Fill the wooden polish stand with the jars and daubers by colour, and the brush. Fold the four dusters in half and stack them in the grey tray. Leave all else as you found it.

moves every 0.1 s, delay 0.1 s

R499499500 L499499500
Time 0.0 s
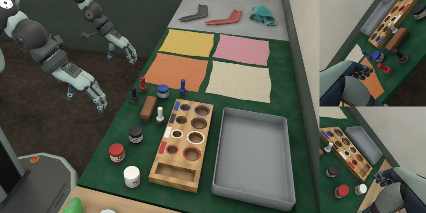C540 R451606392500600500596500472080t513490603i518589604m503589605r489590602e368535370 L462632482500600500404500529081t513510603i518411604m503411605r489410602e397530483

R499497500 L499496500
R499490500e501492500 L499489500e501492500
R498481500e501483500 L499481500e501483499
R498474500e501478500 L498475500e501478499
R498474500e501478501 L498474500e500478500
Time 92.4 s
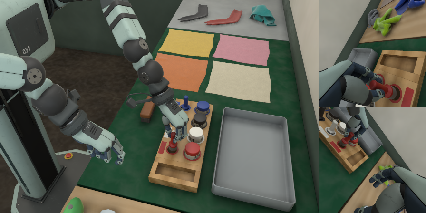C540 R464627363500600500597500475055t512505604i520573605m505574605r492534555e394537339 L508641390499600500425499566009t513472605i521450606m505451605r492464547e460553458

hold
L499500502499500500500
L499501502497500501500
L498501503496500501500
L499503503496500501500
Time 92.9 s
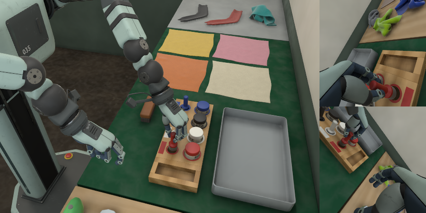C540 R464627363500600500597500475055t512505604i520573605m505574605r492534555e394537339 L508641390499600499425500566009t513472605i520449606m505451605r492464547e460553459

L499505502
L499507502
L499508502
L499508501t501489496i499508497m500502499
L499506501
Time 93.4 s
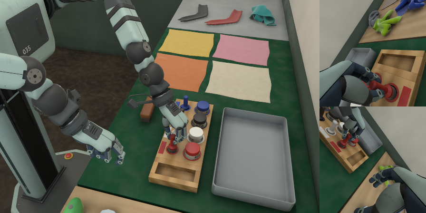C540 R464627363500600500597500475055t512505604i520573605m505574605r492534555e394537339 L508645391498600495425502566009t513472605i520449606m505451605r492464547e462555460

L499503502
L499503502
hold
hold
hold
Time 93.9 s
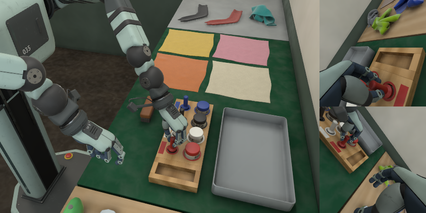C540 R464627363500600500597500475055t512505604i520573605m505574605r492534555e394537339 L508647391498600495425502566009t512472605i520450606m505451605r492464547e462557460

Lt501494499i499504499m500501500
Lt501500500i500501500m500501500
Lt500501500i500499500m500499500
hold
Lt500500499i500499500m500498500
Lt500501500i500498500m500498500
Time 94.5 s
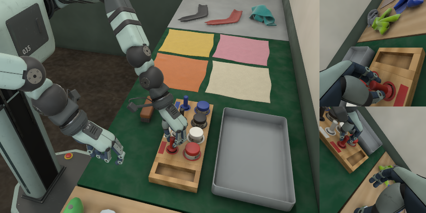C540 R464627363500600500597500475055t512505604i520573605m505574605r492534555e394537339 L508647391498600495425502566012t512474605i520448606m505450605r492464547e462557460

Lt500505500i500494500m500495500
Lt500508500i499491499m500492500r500501504
Lt500509500i500491499m500490500r500502505
Lr500502506
Li500497500r500501505
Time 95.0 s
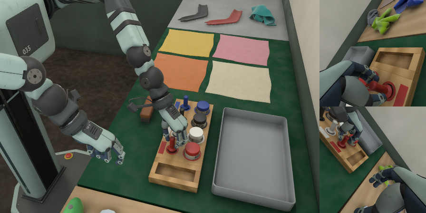C540 R464627363500600500597500475055t512505604i520573605m505574605r492534555e394537339 L508647391498600495425502566027t512481605i520440605m505442605r492465550e462557460

hold
Lt501500500r500500502
hold
Lr500500501
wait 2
L499494501
L499488501
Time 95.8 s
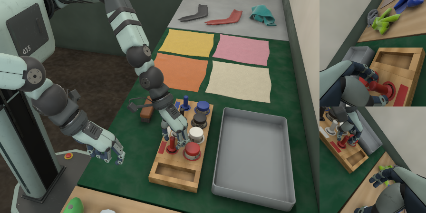C540 R464627363500600500597500475055t512505604i520573605m505574605r492534555e394537339 L508647391498600495425502566034t513484605i520437605m505438605r492466555e462557460

L499480501
L499474502
L499468502
L500464505
L501468518500498500500
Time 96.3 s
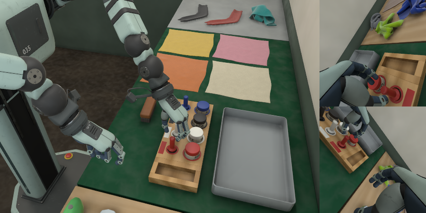C540 R464627363500600500597500475055t512505604i520573605m505574605r492534555e394537339 L508636391498600495425502566034t513484605i520437605m505438605r492466555e460549462

L502476531500496500500
L503486542500495500500
L504494547501495500500
L504499548501495501500
R500499502 L503500548501495501500
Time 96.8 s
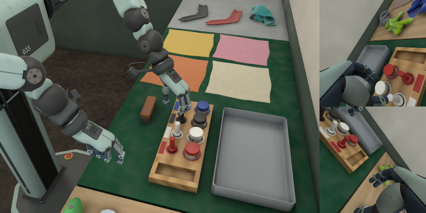C540 R464627363500600500597500475055t512505604i520573605m505574605r492534555e394537339 L509626407499600495421502561034t513484605i520437605m505438605r492466555e460536474

R501499506 L503500547501495500500e504492532
R502500512 L503499547501495500500
R505500519 L503499548501495500500
R507500525 L504499549501495500500
R509501532 L504500548501495500500
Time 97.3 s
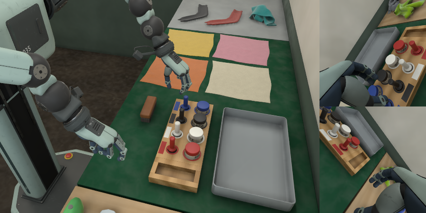C540 R466628367500600500597500475055t512505604i520573605m505574605r492534555e398536342 L512626431499600497416501554034t513484605i520437605m505438605r492466555e461531491

R510501538 L503500548501495500500
R512501542e537494533 L503500548500495500500
R513501545e537497537 L503500547500495500500
R514502546 L503499547501495500500
R514502546499500499500 L503500547501494500500
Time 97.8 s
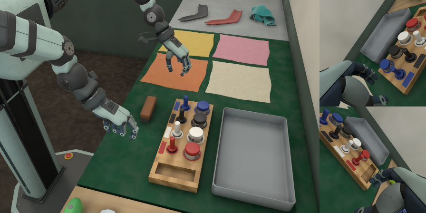C540 R472629387499600500597501475055t512505604i520573605m505574605r492534555e416532358 L515626457499600497411501546034t513484605i520437605m505438605r492466555e460528508

R513501546 L503499547501494500500
R513501546 L503499546501495500500
R513502545 L503499546501495500500
R513502545 L503500544501495500500
R513502545 L502499541501496500500
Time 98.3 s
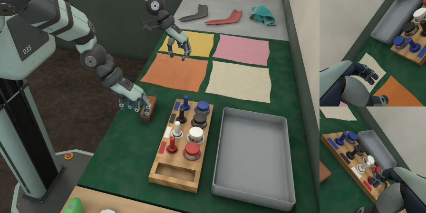C540 R480630412500600499597500475055t512505604i520573605m505574605r492534555e430532382 L517626482500600499407500536034t513484605i520437605m505438605r492466555e455528524

R513502544e513512535 L502499536501496500500e492505522
R512503543501499499500 L501499529501496500500
R512508541 L501499523
R509517532e512523529 L501499517501498499500
R506525521e515531516 L500499511
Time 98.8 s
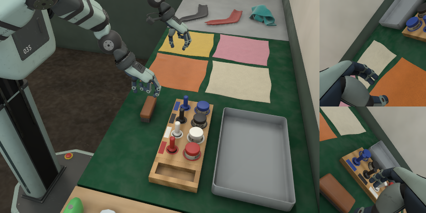C540 R488632435500600500597500475055t512505604i520573605m505574605r492534555e436538401 L519626500499600500405500530034t513484605i520437605m505438605r492466555e451530535

R502526509e513530507 L499499505500499500500
R500524502e511527501
R499518499e508521498
R498512499e506515498
Re503509499
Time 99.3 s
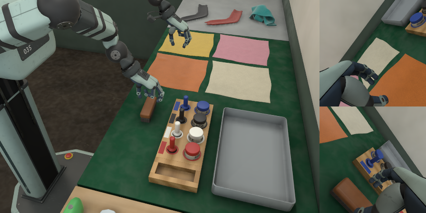C540 R490645441500600500597500475055t512505604i520573605m505574605r492534555e442551405 L520626503500600500404500529034t513484605i520437605m505438605r492466555e450530537

R499501500
hold
hold
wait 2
R498499498 L499499498
hold
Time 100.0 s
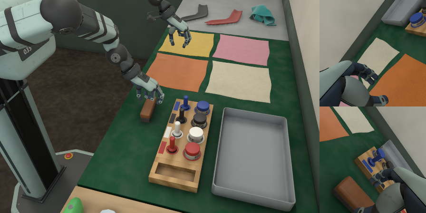C540 R490646441500600500597500475055t512505604i520573605m505574605r492534555e443553405 L520626503500600500404500529034t513484605i520437605m505438605r492466555e449530537

R498499498 L498498498
hold
hold
hold
R499502499
R499505499
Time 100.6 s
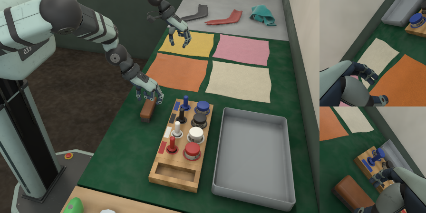C540 R489646441500600500597500475055t512505604i520573605m505574605r492534555e443553404 L519626503500600500404500529034t513484605i520437605m505438605r492466555e450530536

R498508499
R497510499
R497511499
R498510500e504513498
R498508500500500501500e504514496
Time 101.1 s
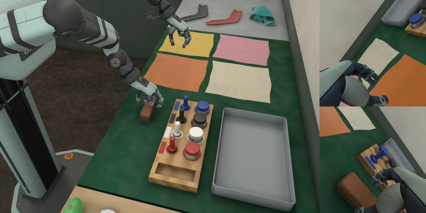C540 R489651441500600500597500475055t512505604i520573605m505574605r492534555e444556405 L519626503500600500404500529034t513484605i520437605m505438605r492466555e450530536

R498505499e503511496
R499502499e501505498
R499500499e501503499
hold
hold
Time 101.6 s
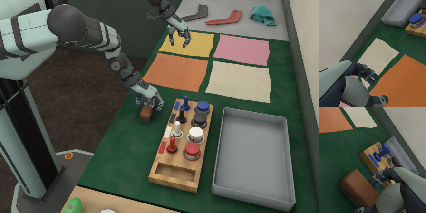C540 R489654441499600500597501475055t512505604i520573605m505574605r492534555e445560403 L519626503500600500404500529034t513484605i520437605m505438605r492466555e450530536

Rt500503500i500498500m500498500
Rt500506500i500495500m500495500
Rt500506500
Rt500505500i500495500m500495500
Rt500504500i500495500m500495500
Rt500504500i500495500
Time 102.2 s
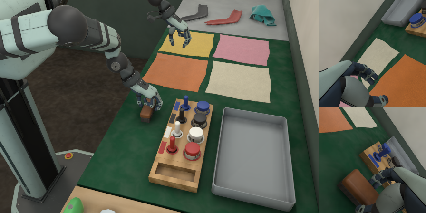C540 R489654441499600500597501475045t513511604i520568605m505569605r492534555e445560403 L519626503500600500404500529034t513484605i520437605m505438605r492466555e450530536

Rt500504500i500495500m500496500
Rt500504500i500495500m500496500
Rt500504500i500495500m500496500
Rt500499500i500499500m500496500
Rt500503500i500498500m500499500
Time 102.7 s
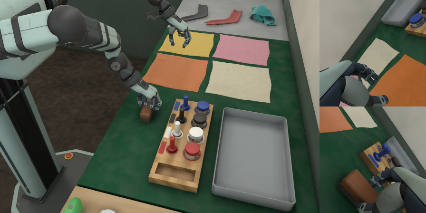C540 R489654441499600500597500475035t513514605i520562606m505562605r492534555e445560403 L519626503500600500404500529034t513484605i520437605m505438605r492466555e450530536

Rt501511498i499495499m500496499r500500499
Rt501520496i499491498m500494498r500500497
Rt502521495i499490498m500492498
Rt502521495i499488497m500490497
R499498499r500500498
R499493499r500500498
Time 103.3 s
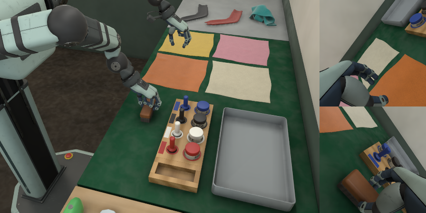C540 R489653441499600500597501475032t513517604i520561605m505562605r492534552e445560403 L519626503500600500404500529034t513484605i520437605m505438605r492466555e450530536

R498487499r500500498
R498480500
R499473499i499489498r500500498
R499468495500498500500
R499468489500496500500
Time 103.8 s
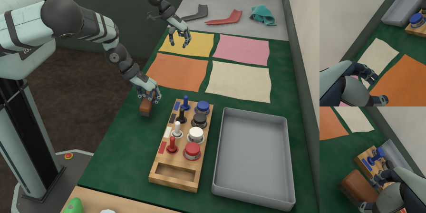C540 R489644441500600500597500475032t513517605i520561605m505561605r492534550e443555402 L519626503500600500404500529034t513484605i520437605m505438605r492466555e450530536

R499476481500491500500r500501498 L499499499
R498487474500486500500
R498494469500483500500e491495453
R499496466500482500500e488499449
R499498465500482500500r500501499
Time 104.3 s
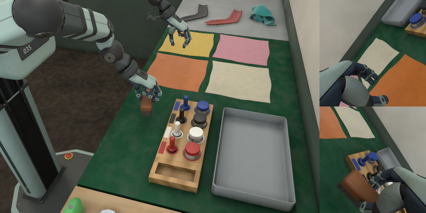C540 R489635427500600499600500501032t513517605i520561606m505561605r492535547e437546379 L520626503500600500404500529034t513484605i520437605m505438605r492466555e450530536

R498497466500483500500
R498498466500483500500
R498498466500482500500
R499498465500482500500
R500497464500482500500
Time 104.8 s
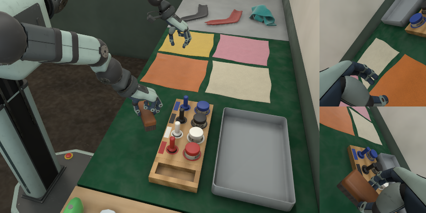C540 R488635409500600499595500532032t513517605i520561606m505561605r492536546e426546357 L519626503500600500404500529034t513484605i520437605m505438605r492466555e450530536

R502497465501482500500
R503498467501482500500e484510478
R506499468500482500500e489511484
R508499470500483500500
R510499474500483500500
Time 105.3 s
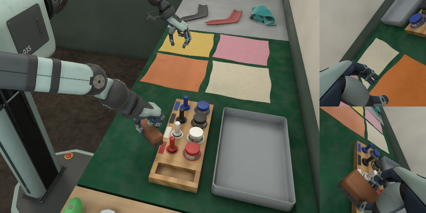C540 R491634391500600500579500561032t513517605i520561606m505561605r492536546e418551347 L519626503500600500404500529034t513484605i520437605m505438605r492466555e450530536

R511500478500483500500
R513500480499482500500
R515499481500482500500
R517500482500483500500
R518501482500483500500
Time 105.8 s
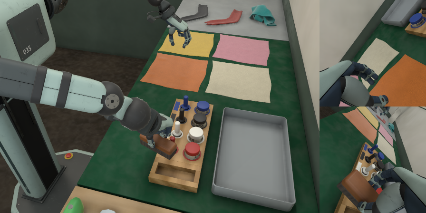C540 R498634381500600500558500581032t513517605i520561606m505561605r492536546e422553349 L519626503500600500404500529034t513484605i520437605m505438605r492466555e450530536

R519501482500483500500
R519501483500483500500
R516505486500485500500
R512509489500488500500
R506516493499493500500
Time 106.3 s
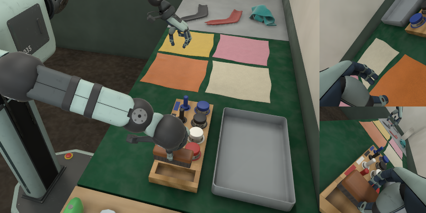C540 R508636372500600500531500595032t513517605i520561606m505561605r492536546e433564359 L520626503500600500404500529034t513484605i520437605m505438605r492466555e449530536

R502520496
R499518498
R498512499
R498505500
R498501501
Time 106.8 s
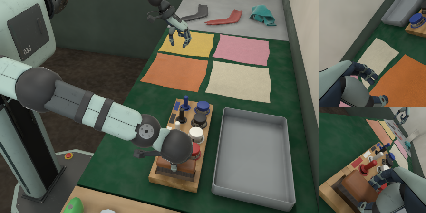C540 R510645371500600499528501596032t513517605i520561606m505561605r492536546e438576364 L519626503500600500404500529034t513484605i520437605m505438605r492466555e449530537

hold
hold
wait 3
R497498501
hold
hold
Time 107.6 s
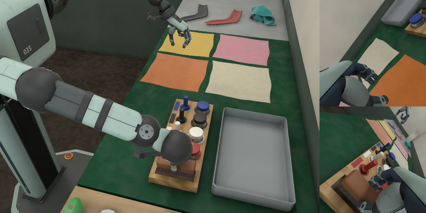C540 R510645371500600499528501596032t513517605i520561606m505561605r492536546e437575364 L520626503500600500404500529034t513484605i520437605m505438605r492466555e449530536

hold
R498500499
R498502499500501500500
R498504500
R498504501
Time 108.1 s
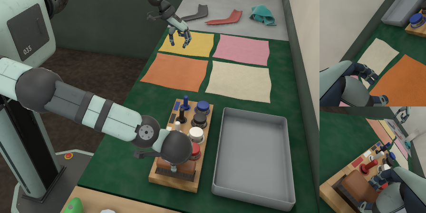C540 R510646371500600499529501596032t513517605i520561606m505561605r492536546e438576364 L519626503500600500404500529034t513484605i520437605m505438605r492466555e449530536

R498505501
R497507500
R497507500
R498507500
R498506501
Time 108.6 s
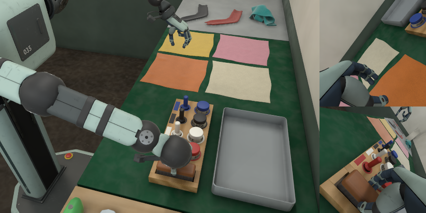C540 R510649371500600499529501596032t513517605i520561606m505561605r492536546e438579365 L519626503500600500404500529034t513484605i520437605m505438605r492466555e449530536

R498505501
R497503500
hold
R497500500
hold
hold
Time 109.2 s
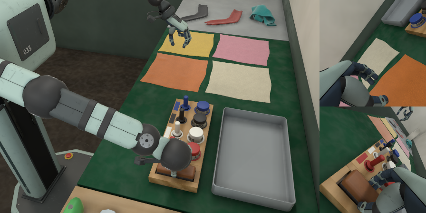C540 R510651371500600499529501596032t513517605i520561606m505561605r492536546e438582366 L519626503500600500404500529034t513484605i520437605m505438605r492466555e449530536

Rt501511498i499494499m500495499
Rt500501500i500499500m500499500
Rt500499500i500501500m500501500
Ri500501500
Rt500499500i500501500m500501500
Ri500501500m500501500
Rt500495500i500505500m500505500
Rt500493500i500509500m500509500r500499504
Rt500493500
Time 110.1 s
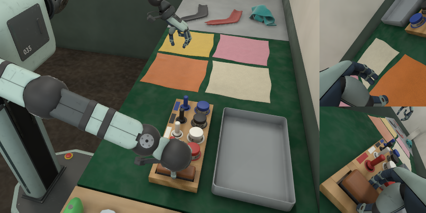C540 R510652371500600499529501596040t512512605i520565606m505566605r492536547e438582366 L520626503500600500404500529034t513484605i520437605m505438605r492466555e449530536

Rm500504500r500499504
Rm500501500r500499505
Rr500499505
hold
hold
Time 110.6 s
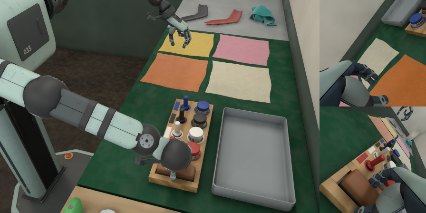C540 R510652371500600499529501596052t512507605i520572606m505571605r492534554e438582366 L519626503500600500404500529034t513484605i520437605m505438605r492466555e449530536

R497494500 L499500501
R497487500 L499500503
R497479500 L500501506
R497473500 L500501508
R496466501 L500502510
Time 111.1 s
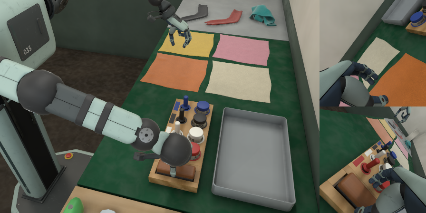C540 R510646371500600499528501596052t512507605i520572606m505571605r492534555e438577364 L520626505500600500404500529034t513484605i520437605m505438605r492466555e449530537

R495464502501502500500 L501502511
R492471505501507500500 L502502513500501500500
R490483507500512500500 L502503514
R488492508500515500500 L502503514
R488496508500517500500e483486482 L502503514
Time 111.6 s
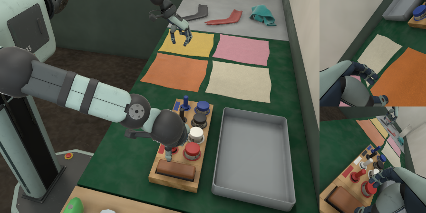C540 R507632373500600499540501592052t512507605i520572606m505571605r492534555e432561358 L521628511500600500404500529034t513484605i520437605m505438605r492466555e449532540

R487498509500518500500e483490482 L501503514
R486499509500517500500 L502503514
R486500510500517500500 L502504514500501500500
R486500510500517499500 L502503514
R487500510501517499500 L501503514
